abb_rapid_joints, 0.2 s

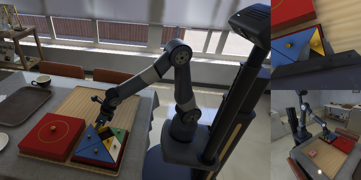R joints -21 25 97 -14 36 31, 522 140 815, 41 0 -91, -1 -100 0, 41. Torso joints 327. Base. Camera 246 721 1496, 12 -80 -58, -98 -18 4
MoveAbsJ [-20.6,25.2,97.1,-14.2,35.9,31.4], vmax, fine, tool0;
g_MoveTo 41.2;
Set_torso [327.0];
Set_base [0.0,0.0,0.0];

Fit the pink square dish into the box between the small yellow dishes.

MoveAbsJ [-20.2,23.5,96.3,-13.2,38.2,29.8], vmax, fine, tool0;
g_MoveTo 66.2;
Set_base [0.1,0.0,0.0];
